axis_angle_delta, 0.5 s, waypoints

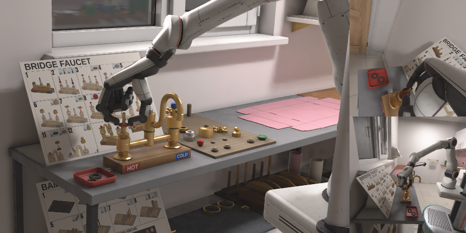R 515 436 119, -9 5 -100, 45 89 0, 10, tips 25 43 155, 26 85 157, 9 63 94, -15 59 84, -31 57 76. Base. Camera -927 921 559, 88 -39 -26, -39 -92 4

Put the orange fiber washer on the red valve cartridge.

position: -0.1 0.0 -1.0; rotation: 0.78 -0.62 -0.01 0.1; gripper: 0.0; thumb: 0.1 0.4 -0.1; index: 0.1 -0.4 -0.2; middle: 0.0 0.0 0.0; ring: 0.0 0.0 0.0; little: 0.1 0.0 0.1
base: 0.0 0.0 0.0
